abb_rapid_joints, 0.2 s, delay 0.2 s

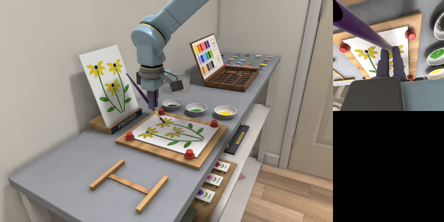R joints -17 52 -6 77 -11 55 -4, 677 145 69, 8 -1 -100, 0 -100 1, 7. Torso joints 503. Camera 304 664 355, 48 -76 -44, -86 -51 -5
MoveAbsJ [-17.1,52.1,-5.9,77.0,-10.7,54.7,-3.7], vmax, fine, tool0;
g_MoveTo 7.1;
Set_torso [503.3];

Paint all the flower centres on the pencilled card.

MoveAbsJ [-19.4,48.5,-6.2,82.9,-9.9,52.1,-1.1], vmax, fine, tool0;
g_MoveTo 0.1;
